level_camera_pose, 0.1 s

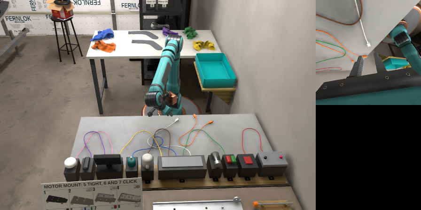R 88 1087 1205, 45 81 38, -65 0 76, 32. Camera 1209, 1 65 76, 100 -1 0
R522772551545581538435500576032

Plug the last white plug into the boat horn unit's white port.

R529771557543581540432500573032
